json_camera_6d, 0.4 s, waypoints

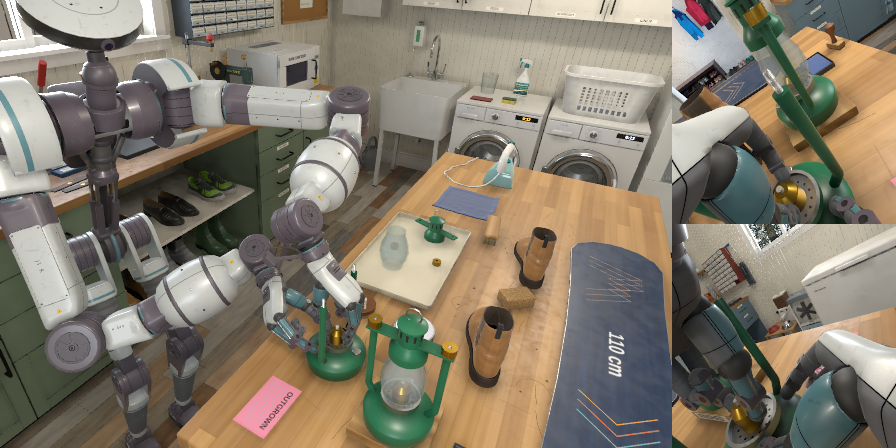R -43 250 994, 80 60 0, -35 46 -82, 32, tips 27 22 153, 25 95 155, 9 54 91. L 2 227 968, -4 86 50, -87 -27 40, 13, tips 21 -35 153, 25 -82 155, 9 -55 87. Base. Camera 772, 4 -86 -50
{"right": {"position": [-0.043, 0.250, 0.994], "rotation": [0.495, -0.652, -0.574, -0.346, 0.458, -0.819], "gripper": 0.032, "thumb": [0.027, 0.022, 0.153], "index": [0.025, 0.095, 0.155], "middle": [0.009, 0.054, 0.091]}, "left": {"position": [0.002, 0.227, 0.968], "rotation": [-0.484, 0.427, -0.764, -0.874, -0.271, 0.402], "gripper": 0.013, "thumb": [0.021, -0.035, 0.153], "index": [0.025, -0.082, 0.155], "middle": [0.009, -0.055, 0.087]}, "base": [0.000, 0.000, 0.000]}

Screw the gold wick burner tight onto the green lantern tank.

{"right": {"position": [-0.042, 0.262, 1.001], "rotation": [0.511, -0.631, -0.583, -0.345, 0.470, -0.812], "gripper": 0.033, "thumb": [0.021, 0.022, 0.153], "index": [0.022, 0.095, 0.155], "middle": [0.009, 0.054, 0.090]}, "left": {"position": [0.004, 0.230, 0.969], "rotation": [-0.486, 0.427, -0.763, -0.873, -0.275, 0.402], "gripper": 0.000, "thumb": [0.011, -0.052, 0.151], "index": [0.035, -0.066, 0.151], "middle": [0.009, -0.055, 0.086]}, "base": [0.000, 0.000, 0.000]}
